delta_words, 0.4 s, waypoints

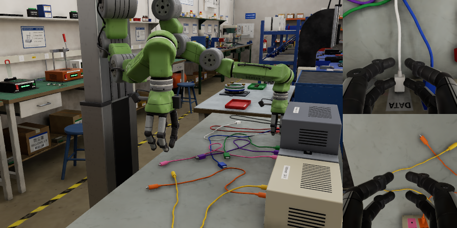R -28 296 817, 0 100 0, 41 0 91, 18, tips 18 -17 147, 18 17 147, -18 17 147, -18 -17 147. L 463 438 1345, 1 100 2, 43 -2 90, 14, tips 18 15 147, 18 -15 147, -18 -13 145, -18 14 145. Base. Camera 487, 0 25 97, 100 2 0

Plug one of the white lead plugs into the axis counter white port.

R right 0 close 1t500499500i500501500m500500500r500500500 L right 11 up 1 near 5 tipaway 0 close 1t500500500i500500500m500540473r500460473 B500500500
